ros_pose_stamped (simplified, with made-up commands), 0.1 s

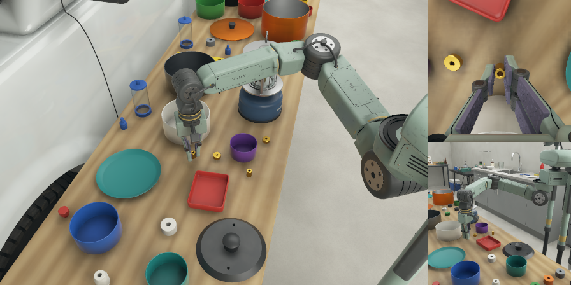R 716 179 40, 0 -1 -100, 51 86 0, 13. Base. Camera 108 636 847, 52 -47 -71, -68 -74 -1
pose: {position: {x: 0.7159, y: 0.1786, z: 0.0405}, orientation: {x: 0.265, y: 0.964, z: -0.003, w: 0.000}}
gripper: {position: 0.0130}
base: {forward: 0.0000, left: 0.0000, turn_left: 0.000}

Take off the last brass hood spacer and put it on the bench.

pose: {position: {x: 0.7158, y: 0.1790, z: 0.0261}, orientation: {x: 0.265, y: 0.964, z: -0.001, w: 0.000}}
gripper: {position: 0.0094}
base: {forward: -0.0001, left: -0.0002, turn_left: 0.000}
